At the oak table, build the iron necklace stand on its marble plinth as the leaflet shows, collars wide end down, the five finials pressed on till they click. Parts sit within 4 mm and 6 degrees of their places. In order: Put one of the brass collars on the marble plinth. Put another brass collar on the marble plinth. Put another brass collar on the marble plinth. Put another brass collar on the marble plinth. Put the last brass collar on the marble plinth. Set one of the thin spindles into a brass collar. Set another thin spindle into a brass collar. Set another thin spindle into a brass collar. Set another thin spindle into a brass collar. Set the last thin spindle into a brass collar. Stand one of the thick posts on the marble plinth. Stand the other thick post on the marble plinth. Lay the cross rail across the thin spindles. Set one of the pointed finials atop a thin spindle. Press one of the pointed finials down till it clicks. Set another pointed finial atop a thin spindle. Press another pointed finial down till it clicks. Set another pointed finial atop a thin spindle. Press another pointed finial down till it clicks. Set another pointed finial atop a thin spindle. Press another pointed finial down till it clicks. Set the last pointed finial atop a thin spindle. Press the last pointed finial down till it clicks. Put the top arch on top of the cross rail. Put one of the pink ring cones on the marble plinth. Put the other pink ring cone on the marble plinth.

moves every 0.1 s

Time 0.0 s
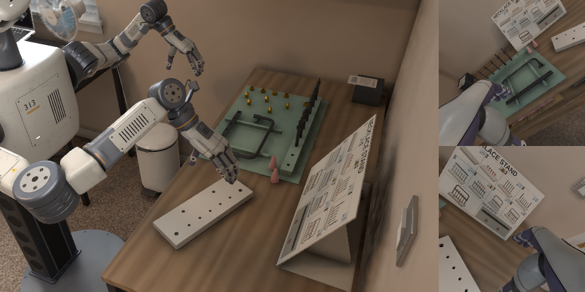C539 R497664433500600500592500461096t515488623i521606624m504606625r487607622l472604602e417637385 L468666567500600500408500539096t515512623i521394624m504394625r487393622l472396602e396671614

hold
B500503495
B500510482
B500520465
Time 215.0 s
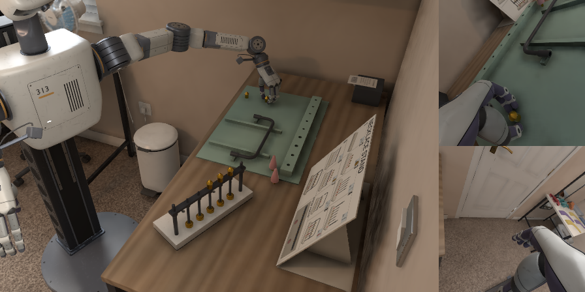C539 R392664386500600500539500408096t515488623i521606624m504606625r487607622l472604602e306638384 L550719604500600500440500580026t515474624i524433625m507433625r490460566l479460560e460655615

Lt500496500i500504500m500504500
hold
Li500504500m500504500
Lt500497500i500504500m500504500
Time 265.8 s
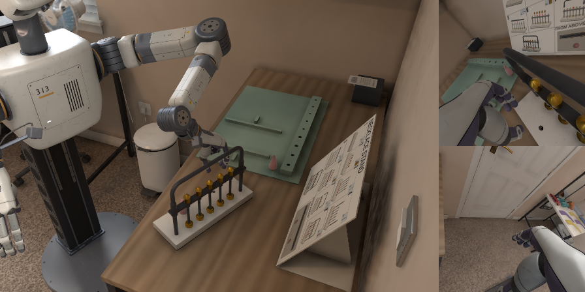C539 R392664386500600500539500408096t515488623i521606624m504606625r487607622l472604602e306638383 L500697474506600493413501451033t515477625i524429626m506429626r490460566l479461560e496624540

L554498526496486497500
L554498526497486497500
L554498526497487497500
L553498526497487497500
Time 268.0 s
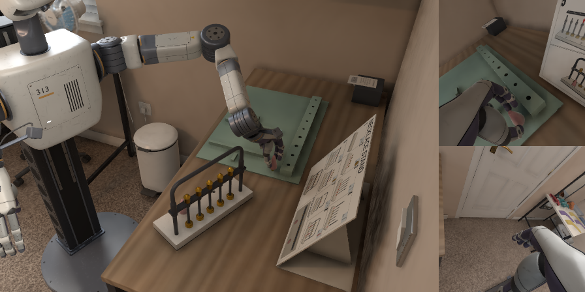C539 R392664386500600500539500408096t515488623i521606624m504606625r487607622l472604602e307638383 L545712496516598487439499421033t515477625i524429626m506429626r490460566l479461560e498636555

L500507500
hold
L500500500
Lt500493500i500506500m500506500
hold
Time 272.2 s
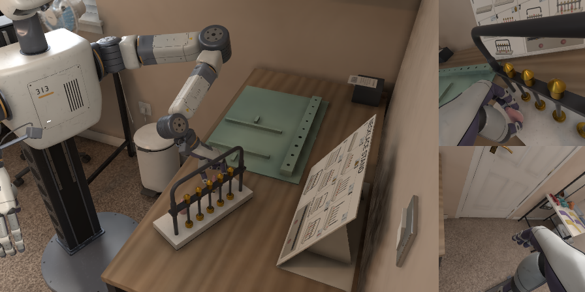C539 R392664386500600500539500408096t515488623i521606624m504606625r487607622l472604602e306638383 L496708466504598480402500479018t515470625i524437626m506436626r490459561l478460555e498631542

L500505500
L500505500
L500506500
L499506500
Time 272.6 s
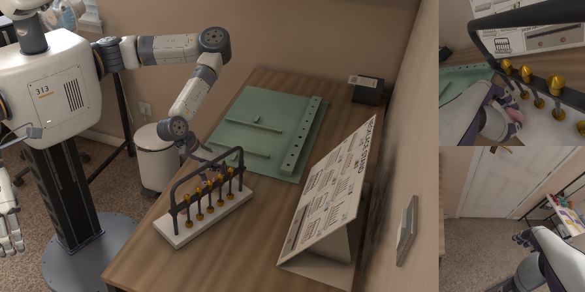C539 R392664386500600500539500408096t515488623i521606624m504606625r487607622l472604602e306638383 L496710466504598480402500479018t515470625i524437626m506436626r490459561l478460555e498632541

L499506500
L500505500
L500505500
L500504500
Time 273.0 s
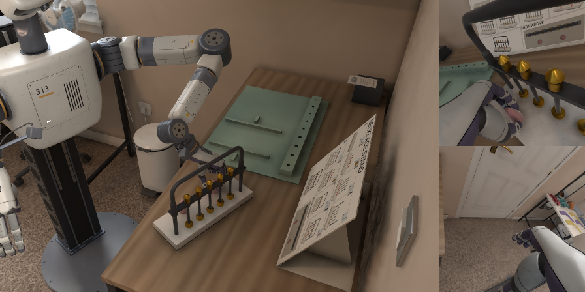C539 R392664386500600500539500408096t515488623i521606624m504606625r487607622l472604602e306638383 L495712466504598480402500479018t515470625i524437626m506436626r490459561l478460555e498633541

hold
hold
L500500500
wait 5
Lt500495499i500502499m500502499
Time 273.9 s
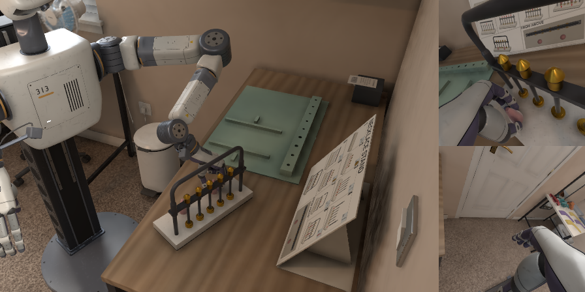C539 R392664386500600500539500408096t515488623i521606624m504606625r487607622l472604602e306638383 L495712466504598480402500479018t515470625i524437625m506436626r490459561l478460555e498634540

Lt500499500i500501500m500501500
Lt500501500i500499500m500499500
Lt500503500i500496500m500496500
Lt500506500i500494500m500494500
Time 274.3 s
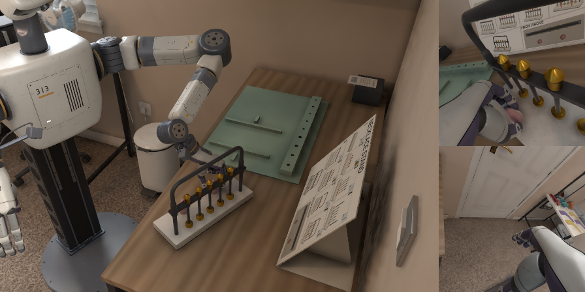C539 R392664386500600500539500408096t515488623i521606624m504606625r487607622l472604602e306638383 L495713466504598480402500479023t515472625i524434625m506434626r490459561l478460555e498634540

Li500494500m500494500r500500502l500500502
Li500497500m500497500l501501503
hold
Lr500500502l501501503
Lr500500502
L500498500t500500499r500500502
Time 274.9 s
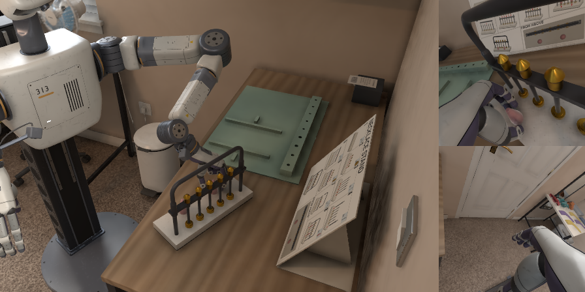C539 R392664386500600500539500408096t515488623i521606624m504606625r487607622l472604602e306638383 L495713466504598480402500479032t515477625i524430625m506430626r490459564l479461559e498634540

L499489501
L497478503r500501501
L491465509
R500500500 L484457515e497477516
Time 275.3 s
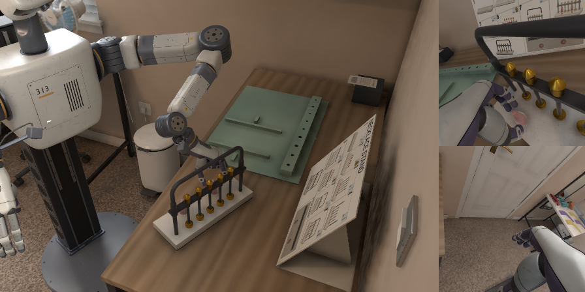C539 R392664386500600500539500408096t515488623i521606624m504606625r487607622l472604602e306638383 L494705467504598479402500479032t515477624i524430625m506430626r490460566l479461560e498631543

L480452519
L478451521
L477452522
L477453522
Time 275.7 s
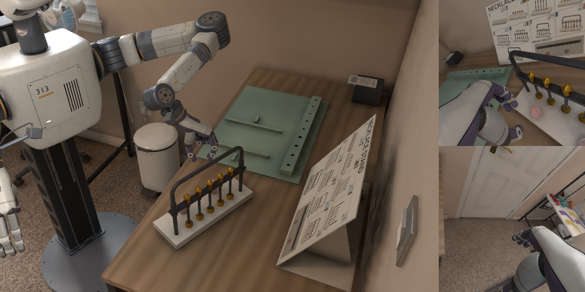C539 R392664386500600500539500408096t515488623i521606624m504606625r487607622l472604602e306638383 L486687475504598479402500479032t515477624i524430625m506430626r490460566l479461560e496622551

L479456521e493478518
L482463518
L487480513
L492495508
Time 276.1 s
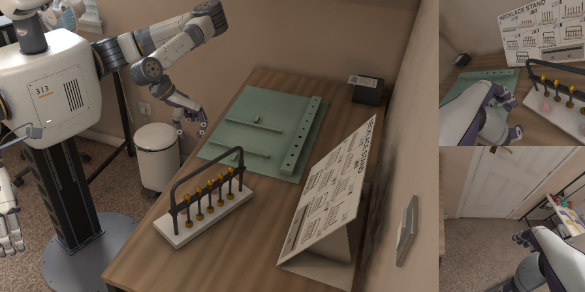C539 R392664386500600500539500408096t515488623i521606624m504606625r487607622l472604602e306638383 L479673482505598479402500479032t515477624i524430625m506430626r490460566l479461560e494615557

L496503503
L499502501
hold
L500500500
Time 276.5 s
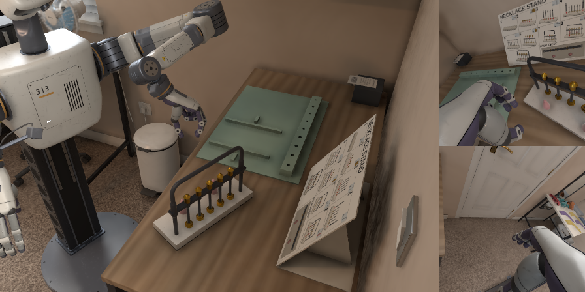C539 R392664386500600500539500408096t515488623i521606624m504606625r487607622l472604602e307638383 L478673483504598480402500479032t515477624i524430625m506430626r490460566l479461560e494615557

hold
hold
hold
hold
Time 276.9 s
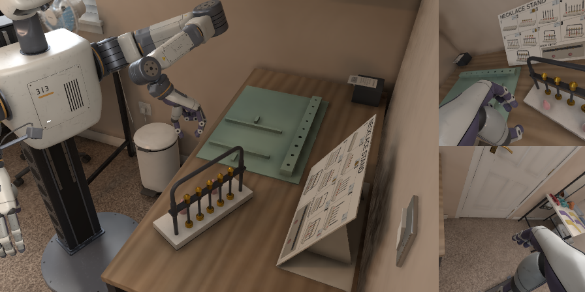C539 R392664386500600500539500408096t515488623i521606624m504606625r487607622l472604602e307638383 L478673483504598480402500479032t515477624i524430625m506430626r490460566l479461560e494616557

hold
hold
hold
hold
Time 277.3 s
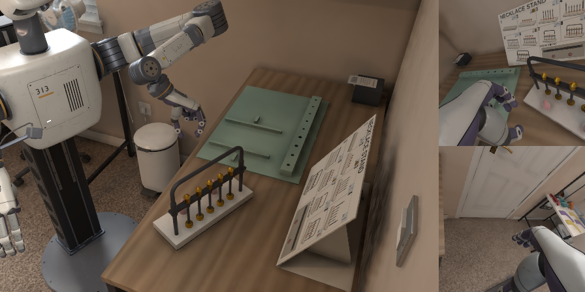C539 R392664386500600500539500408096t515488623i521606624m504606625r487607622l472604602e307638383 L478673483504598480402500479032t515477624i524430625m506430626r490460566l479461560e494616557

done
